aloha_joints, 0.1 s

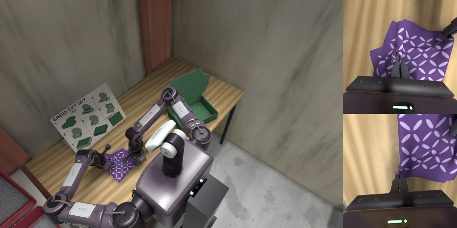R joints 92 28 -117 111 -62 -7 80, 380 -75 807, 0 6 -100, 100 1 0, 2. L joints 77 32 -98 87 -54 1 54, 508 32 810, 5 -39 -92, -100 -2 -5, 3. Torso joints 707. Base. Camera -177 302 2073, 40 -50 -77, -77 -64 1
[1.349, 0.550, -1.710, 1.527, -0.948, 0.015, 0.944, 0.03, 1.607, 0.488, -2.034, 1.945, -1.077, -0.124, 1.400, 0.02, 0.707, 0.000, 0.000, 0.000]

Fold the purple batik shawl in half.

[1.349, 0.551, -1.710, 1.525, -0.948, 0.017, 0.942, 0.29, 1.607, 0.487, -2.033, 1.944, -1.078, -0.122, 1.400, 0.00, 0.707, 0.000, 0.000, 0.000]
